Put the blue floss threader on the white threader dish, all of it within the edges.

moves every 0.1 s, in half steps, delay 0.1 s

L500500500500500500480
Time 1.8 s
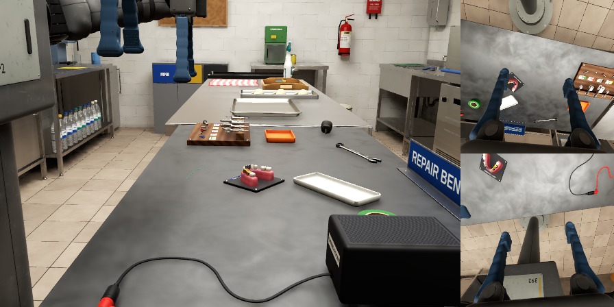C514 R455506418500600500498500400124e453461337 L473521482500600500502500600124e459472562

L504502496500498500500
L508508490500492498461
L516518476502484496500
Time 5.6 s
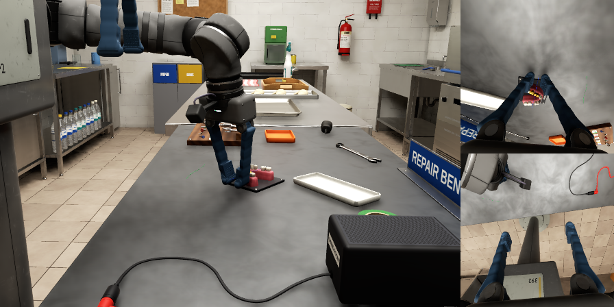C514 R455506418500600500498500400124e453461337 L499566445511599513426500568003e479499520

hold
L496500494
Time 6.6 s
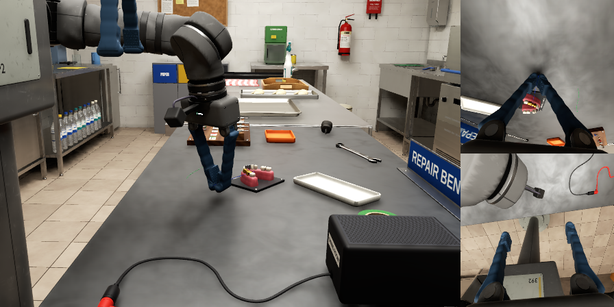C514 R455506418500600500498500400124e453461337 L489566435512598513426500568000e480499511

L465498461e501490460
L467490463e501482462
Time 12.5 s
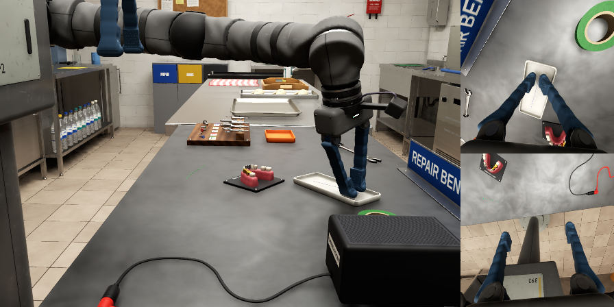C514 R455506418500600500498500400124e453461337 L551566434522597513421525444008e477498483

L500460500500500500540
L498444502500500500540
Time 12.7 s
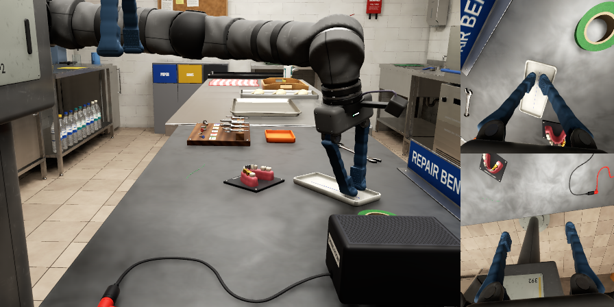C514 R455506418500600500498500400124e453461337 L551564434522597513421525444008e477496483

L492434504500500500540
L482428510500500500540
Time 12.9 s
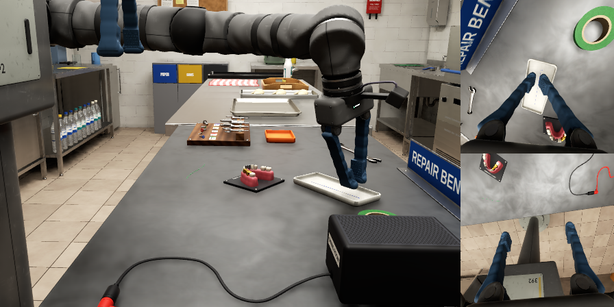C514 R455506418500600500498500400124e453461337 L551559434522597513421525444011e478493485

L464426515500500500539
L450424523
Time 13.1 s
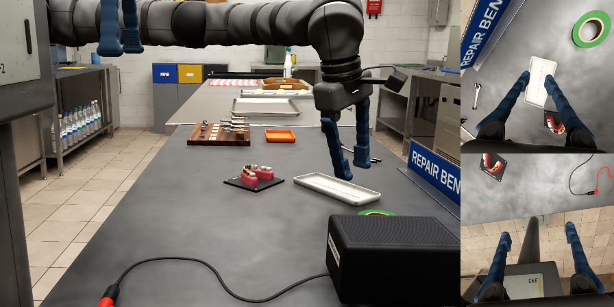C514 R455506418500600500498500400124e453461337 L549553434522597513421526444048e479489489

L442430527
L446440527
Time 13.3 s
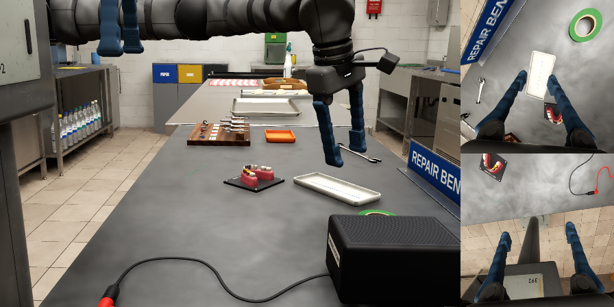C514 R455506418500600500498500400124e453461337 L544545437523596513422526444060e480485496

L458456521
L472470514
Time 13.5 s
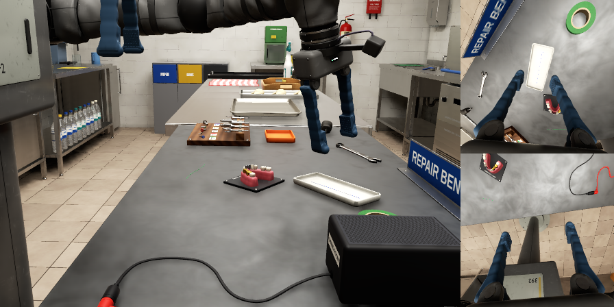C514 R455506418500600500498500400124e453461337 L540542439523596513422526444060e480482501

L484484508
hold
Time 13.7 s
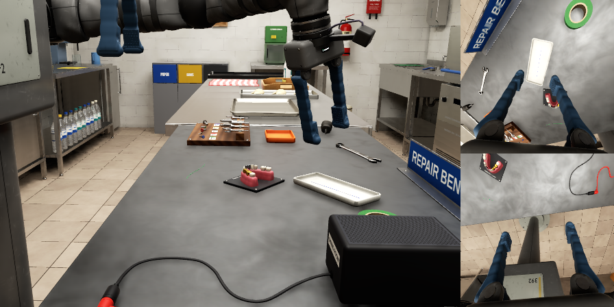C514 R455506418500600500498500400124e453461337 L538539440523597513421526444060e480481502

hold
hold
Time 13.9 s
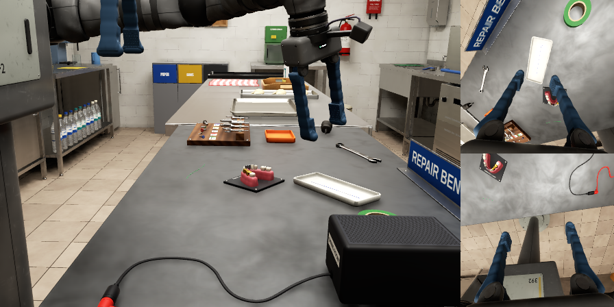C514 R455506418500600500498500400124e453461337 L538539440522597513421526444060e480481503

hold
hold
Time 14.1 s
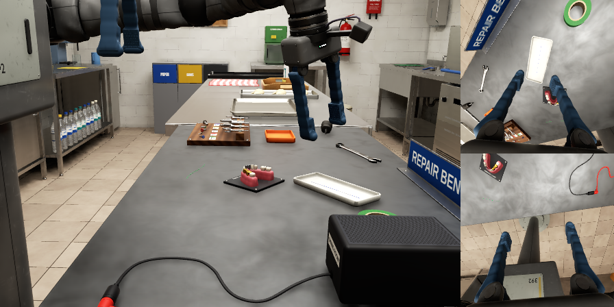C514 R455506418500600500498500400124e453461337 L538539440522597513421526444060e480481503

hold
hold
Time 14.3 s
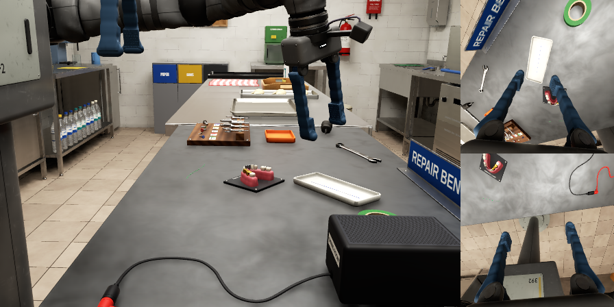C514 R455506418500600500498500400124e453461337 L538539440522597513421525444060e480481503

hold
hold
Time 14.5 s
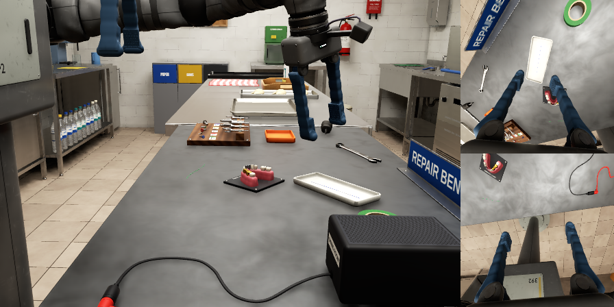C514 R455506418500600500498500400124e453461337 L538539440522597513421525444060e480481503

hold
hold
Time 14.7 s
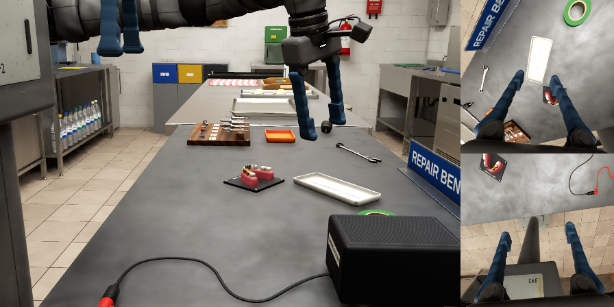C514 R455506418500600500498500400124e453461337 L538539440522597513421525444060e480481503

done
